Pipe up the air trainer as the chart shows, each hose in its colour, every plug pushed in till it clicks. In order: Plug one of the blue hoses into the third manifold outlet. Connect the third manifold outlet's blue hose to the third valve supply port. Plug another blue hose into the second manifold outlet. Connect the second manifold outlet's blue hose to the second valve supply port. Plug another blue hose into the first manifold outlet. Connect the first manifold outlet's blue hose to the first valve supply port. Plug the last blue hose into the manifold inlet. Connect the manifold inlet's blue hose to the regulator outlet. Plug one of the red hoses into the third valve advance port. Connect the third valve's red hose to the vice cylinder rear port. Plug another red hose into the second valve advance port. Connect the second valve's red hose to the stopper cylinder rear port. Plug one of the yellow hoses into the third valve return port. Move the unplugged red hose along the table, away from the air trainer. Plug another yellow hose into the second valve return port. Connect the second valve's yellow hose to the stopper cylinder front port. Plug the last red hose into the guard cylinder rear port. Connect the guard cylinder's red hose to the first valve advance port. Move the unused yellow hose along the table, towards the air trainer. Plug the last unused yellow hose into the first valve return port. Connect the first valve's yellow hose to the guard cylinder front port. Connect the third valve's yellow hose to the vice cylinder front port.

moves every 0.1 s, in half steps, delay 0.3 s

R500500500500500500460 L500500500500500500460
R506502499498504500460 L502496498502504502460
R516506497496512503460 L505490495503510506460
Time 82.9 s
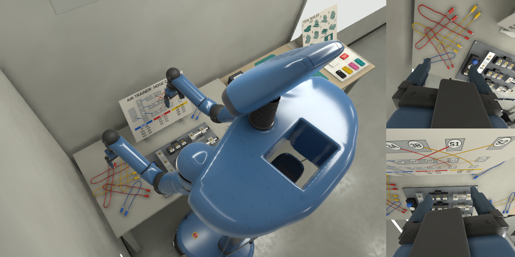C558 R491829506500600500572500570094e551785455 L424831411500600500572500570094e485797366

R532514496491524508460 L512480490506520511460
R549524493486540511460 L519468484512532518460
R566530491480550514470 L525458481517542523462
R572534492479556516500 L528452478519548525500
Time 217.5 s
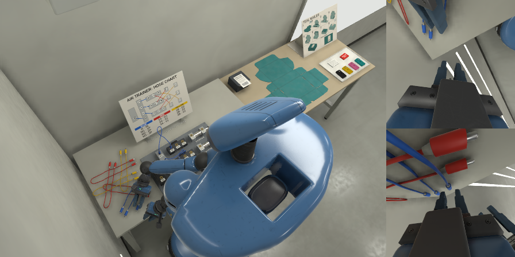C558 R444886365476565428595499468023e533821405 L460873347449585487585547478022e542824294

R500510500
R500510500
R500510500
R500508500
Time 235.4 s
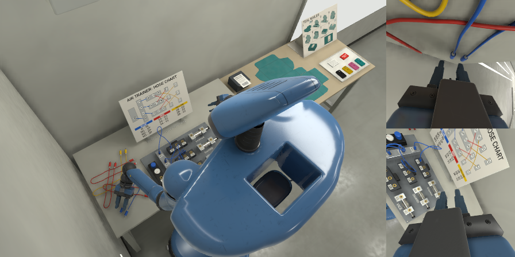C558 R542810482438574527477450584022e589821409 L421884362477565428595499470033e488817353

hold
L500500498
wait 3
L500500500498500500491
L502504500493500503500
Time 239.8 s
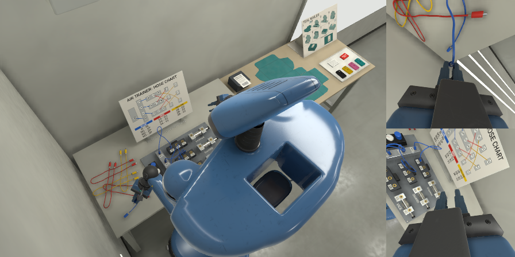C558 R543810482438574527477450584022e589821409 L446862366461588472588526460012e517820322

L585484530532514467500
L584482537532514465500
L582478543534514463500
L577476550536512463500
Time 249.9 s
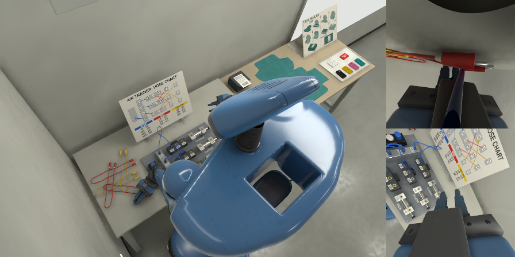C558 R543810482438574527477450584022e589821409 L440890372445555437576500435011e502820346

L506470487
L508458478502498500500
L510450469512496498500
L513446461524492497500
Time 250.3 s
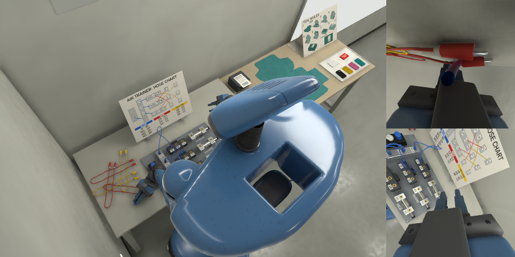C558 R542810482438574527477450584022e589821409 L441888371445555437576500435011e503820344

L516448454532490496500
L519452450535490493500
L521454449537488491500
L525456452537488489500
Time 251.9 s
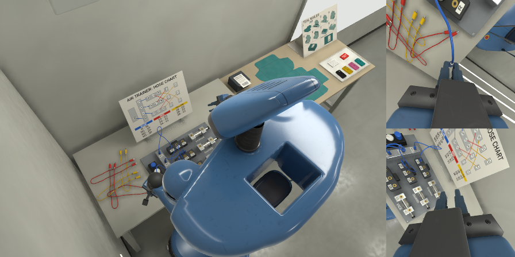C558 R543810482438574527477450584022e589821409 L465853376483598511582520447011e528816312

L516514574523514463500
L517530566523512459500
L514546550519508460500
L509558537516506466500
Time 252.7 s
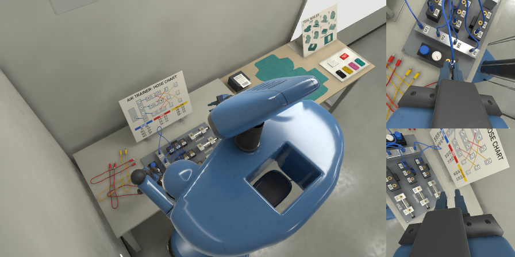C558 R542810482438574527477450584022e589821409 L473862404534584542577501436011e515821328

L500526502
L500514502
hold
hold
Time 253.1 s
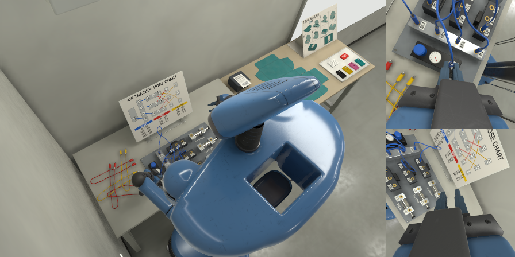C558 R543810482438574527477450584022e589821409 L474873406536583542577500436011e514821329

hold
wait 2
L500504500504500497500
L500510502507500495500
L500512502507500495500
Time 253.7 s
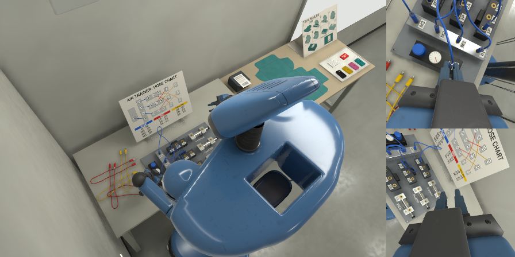C558 R543810482438574527477450584022e589821409 L474874406535584542577500436011e513821329

L500512500
L500512500
L500512500
hold
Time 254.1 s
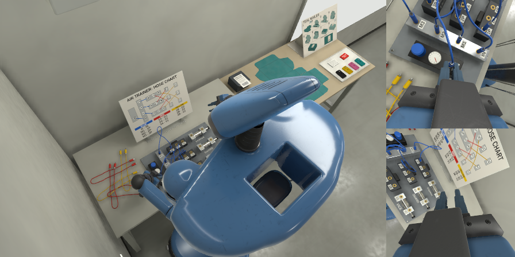C558 R542810482438574527477450584022e589821409 L474876406538581545577500436011e513821329

hold
hold
L502514498
L501522496
L501524496
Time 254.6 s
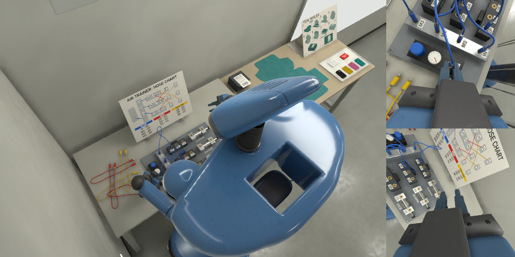C558 R543810482438574527477450584022e589821409 L474877406538580546577500436011e513821329

L503526495
L502510498
L502500498
hold
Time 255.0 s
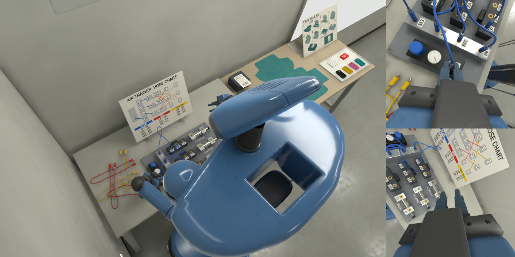C558 R543810482438574527477450584022e589821409 L474879406538579547577501436011e513821330

L500498498
hold
hold
L500498498498500500511
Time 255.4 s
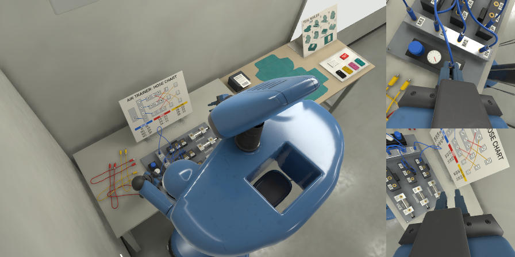C558 R542810482438574527477450584022e589821409 L474879406538580546577500436011e513821329

hold
hold
hold
hold
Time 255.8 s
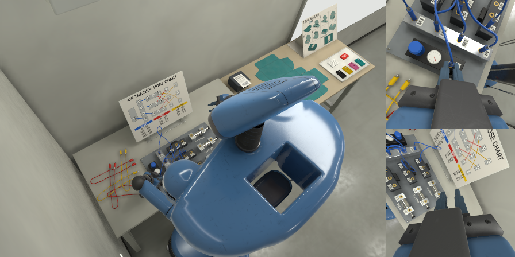C558 R543810482438574527477450584022e589821409 L474879406538581545577500436011e513821329

hold
hold
L497492496
L492480489498500502500
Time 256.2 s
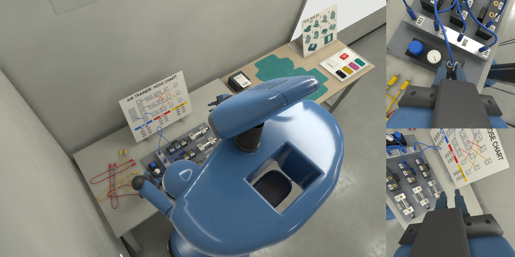C558 R542810482438574527477450584022e589821409 L474879406538581545577500436022e513821329

L482464479490500510500
L476448472479500518500
L476434470472500526500
L476424472472498532500
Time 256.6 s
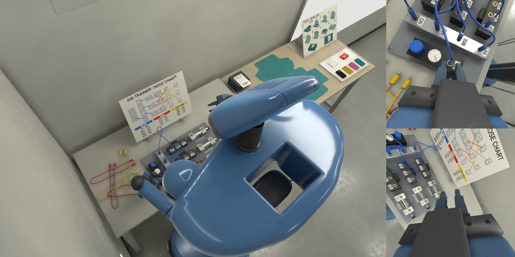C558 R542810482438574527477450584022e589821409 L473877405537581545577500436022e513821329

L480414481489492529500
L484408493514488522500
L479400498530486519500
L469390500538486519500
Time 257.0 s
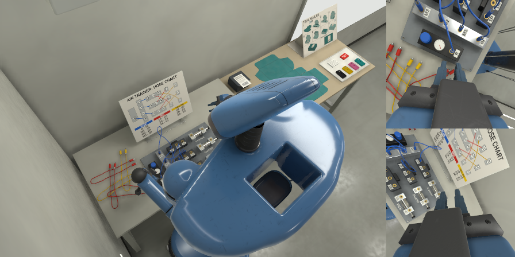C558 R542810482438574527477450584022e589821409 L467863399520594529577503437022e514821328

L454388495536488519500
L439394489530488521500
L428406485524490520500
L426422484519492515500
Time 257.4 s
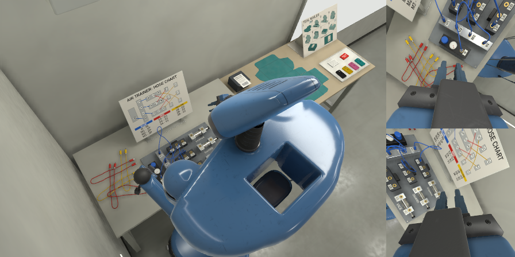C558 R543810482438574527477450584022e589821409 L462841398502588547581526448022e519820325

L434438484514494510500
L446450484509496506500
L461462487
L474474491
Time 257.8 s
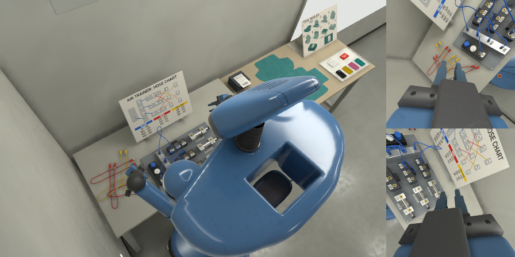C558 R543810482438574527477450584022e589821409 L448820395487577563580546461022e515821330

L485484495
L491492498
L496496499
hold
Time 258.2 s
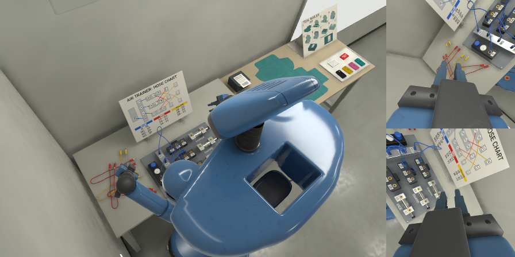C558 R542810482438574527477450584022e589821409 L439811392483574566579550464022e505821335

hold
B500500499
B498502491
B495507477
B492511461
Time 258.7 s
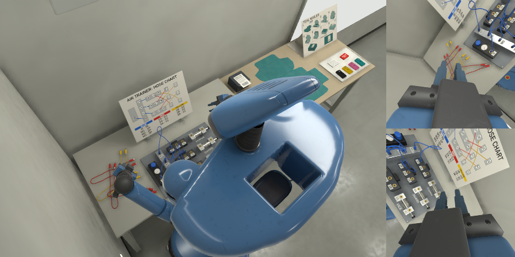C558 R543810482438574527477450584022e589821409 L437810391483574566579550464022e503821335

B490515448
B488517439
B487519434
B487518435
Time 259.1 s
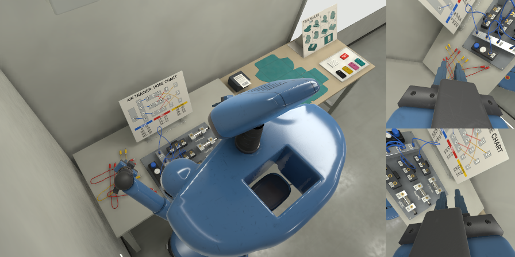C558 R551810481440574531483451585022e592821404 L440810397488574566576550459022e501821336

B488517440
B490514448
B493510461
B496506477
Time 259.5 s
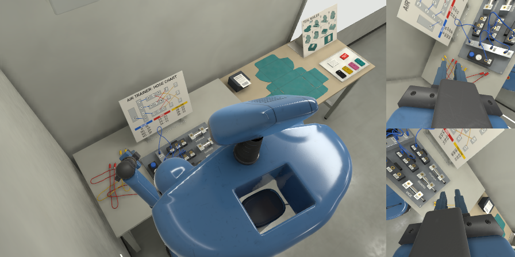C558 R573810470447574542499450587022e598821388 L447810410501574568567550445022e496821339

hold
hold
hold
hold
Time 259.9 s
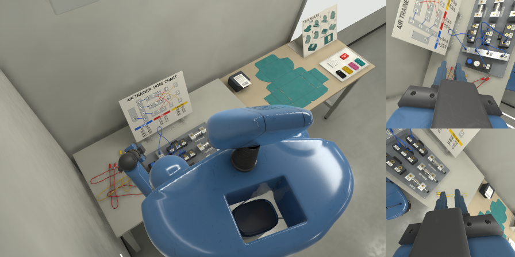C558 R585810462453574548510450586022e601821377 L454810418509574567560550437022e494821341

hold
hold
hold
hold
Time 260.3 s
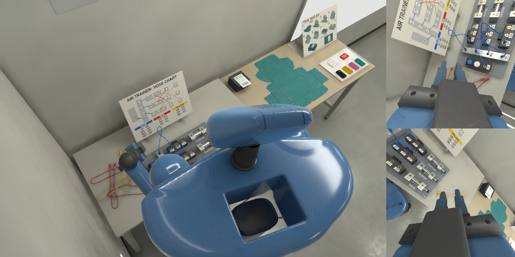C558 R585810463453574548510450586022e601821377 L454810418509574567560550437022e494821341

hold
R500502500 L500502500
R500512500e500514500 L500512500e500514500
R500528500e500530502 L500528500e498530500
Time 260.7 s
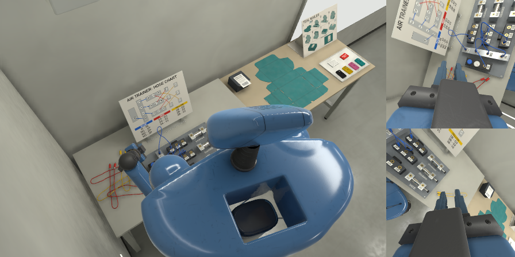C558 R585810463453574548510450586022e601821377 L454810418509574567560550437022e494821341

R500542500e500540498 L500542500e502540498
R500550500e498542490 L500552500e507540495
R500548500e498540492 L500548500e507540495
R500540500e500540498 L500538500e500540500
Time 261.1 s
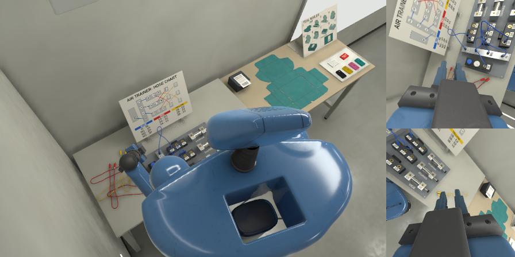C558 R585813463453574548510450586022e600824377 L454814418509574567560550437022e494824341

R500538498e500540500 L500538500e500540500
R500538498e500540502 L500538500e500540500
R500536500e501540504 L500536498e498540502
R500526500e502540512 L500526500e491540508
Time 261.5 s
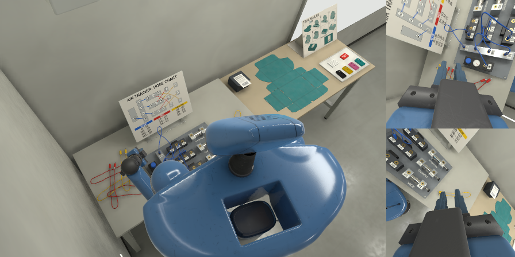C558 R585824463453574548510450586022e600833376 L454824418509574567560550437022e495833340

R500512500e502524510 L500512500e491524508
hold
hold
hold
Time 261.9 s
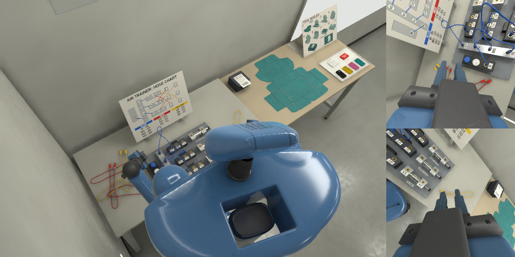C558 R585831462453574548510450586022e600842377 L454832418509574567560550437022e494842341

hold
L496502501499494494511
L493506503500488488500
L487512505498476478500
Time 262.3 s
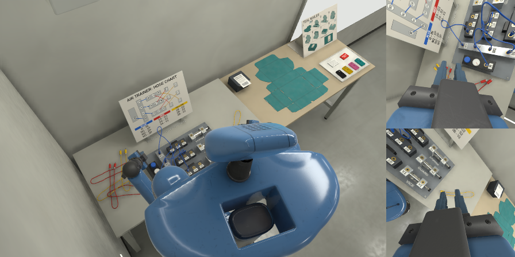C558 R585832463453574548510450586022e601843377 L454832418509574567560550437022e493843341

L480518504498464468500
L474520505499458462500
L473522505498454458500
L471522508498452458500
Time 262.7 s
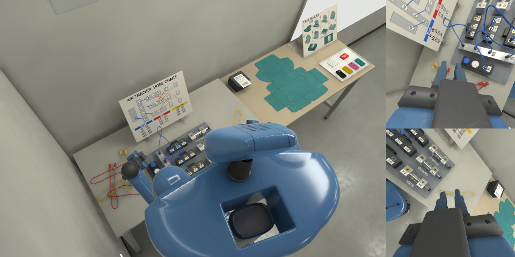C558 R585832463453574548510450586022e601843377 L452834419510574567571543443022e493843341

L471522508498454458500
L471522506498454458500
L471522506498454458500
L473522507498454458500
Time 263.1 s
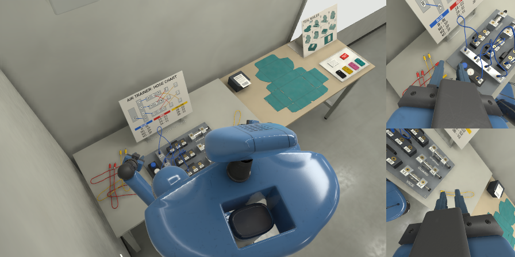C558 R585832463453574548510450586022e601843377 L446838420509572569595515472033e493843341

L473522507498454456500
L473522505498454456500
L473522505498454458500
L471522508498454458500
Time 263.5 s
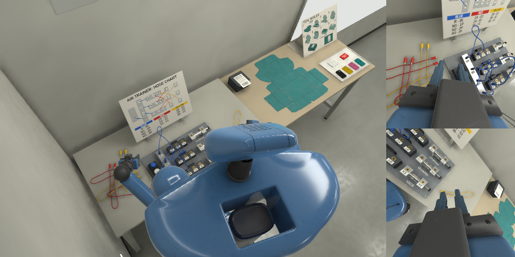C558 R585832463453574548510450586022e601843377 L440843422508570571598482507033e492843342

L471522506498454458500
L473522505500456457500
L473522505500456455500
L471522508498456456500
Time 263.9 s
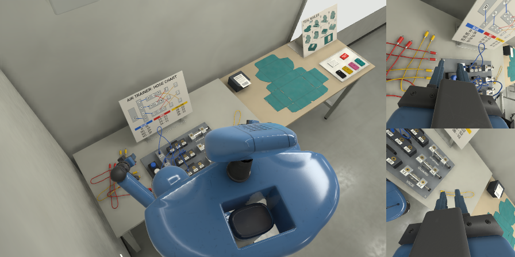C558 R585832463453574548510450586022e601843377 L433848423506569572579452539033e491843342

L471522508498456458500
L473522505500456457500
L473522505500456455500
L473522505500456455500
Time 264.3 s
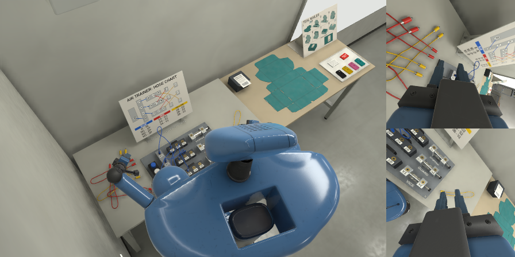C558 R585832463453574548510450586022e601843377 L427854425505568573541432561033e488842344

L473522505500456455500
L471524506500458455500
L471522508502458457500
L473522505502456455500
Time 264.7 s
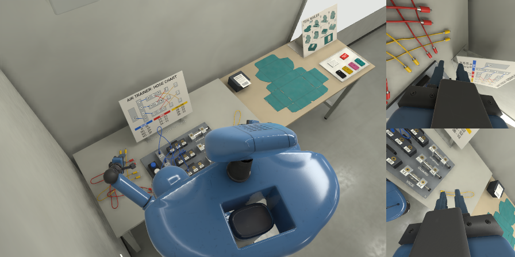C558 R585832463453574548510450586022e601843377 L421859426503567574494426567033e485842345

L473522505500458455500
L473522505500458455500
L473522505502458455500
L471522506502458455500
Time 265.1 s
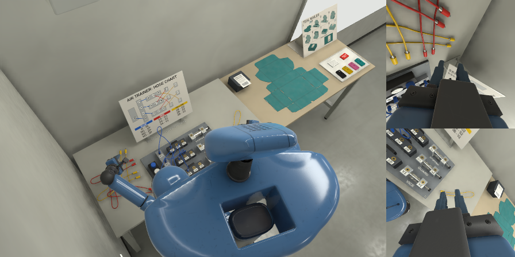C558 R585832463453574548510450586022e601843377 L414864428502566575448436557033e482841346

L471522508502458455500
L475524507502460455500
L476524505500464459500
L482532501498472466500
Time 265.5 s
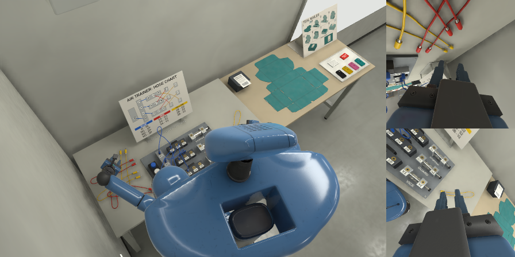C558 R585832463453574548510450586022e601843377 L408869429501565576415461535033e478840348

L488538502497482472500
L496542501497490482500
L500538498496496491500
L502526500
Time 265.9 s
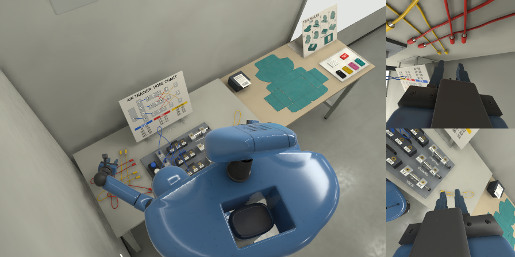C558 R585832463453574548510450586022e601843377 L403875430501565576401490510033e474839350

L500514500
L502508500
hold
hold
